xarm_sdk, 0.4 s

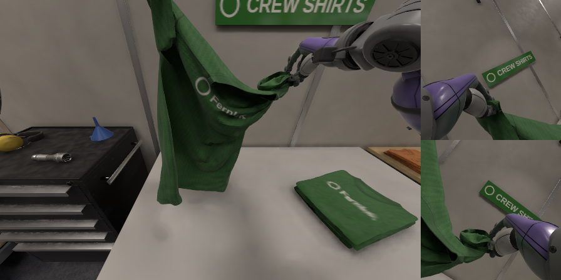R 552 -217 1327, 62 0 -78, 78 1 62, 0, tips 17 55 120, 22 71 126, 5 38 120, -12 53 122. L 551 103 1522, 50 -38 -78, -74 27 -61, 0, tips 13 -42 125, 22 -50 126, 1 -51 126, -13 -47 121. Base. Head 0 32. Camera 152 0 1390, 85 0 -53, 0 -100 0
right.set_servo_cartesian([551.7, -217.4, 1327.0, 141.5, 0.2, 90.5])
right.set_gripper_position(0)
right.move_thumb(17.4, 55.0, 119.5)
right.move_index(21.9, 71.3, 125.7)
right.move_middle(5.1, 37.8, 120.1)
right.move_ring(-12.3, 52.6, 121.8)
left.set_servo_cartesian([551.1, 102.6, 1521.5, -141.7, -8.3, -116.7])
left.set_gripper_position(0)
left.move_thumb(13.0, -42.2, 124.5)
left.move_index(22.5, -50.1, 125.7)
left.move_middle(1.3, -50.9, 125.5)
left.move_ring(-12.9, -46.8, 121.4)
base.move(0.0, 0.0, 0.0)
head.move(0.0, 32.0)

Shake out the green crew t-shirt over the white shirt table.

right.set_servo_cartesian([538.2, -189.5, 1249.8, 144.5, 0.2, 90.3])
right.move_thumb(18.8, 74.2, 107.6)
right.move_index(20.7, 51.6, 119.9)
right.move_middle(5.4, 37.4, 120.1)
right.move_ring(-12.3, 53.4, 121.9)
left.set_servo_cartesian([556.3, 103.8, 1576.6, -142.0, -19.2, -115.1])
left.move_thumb(19.3, -76.6, 105.8)
left.move_index(18.0, -28.4, 115.0)
left.move_middle(4.5, -39.8, 119.3)
base.move(-0.1, 0.1, 0.0)
head.move(-0.1, 32.1)
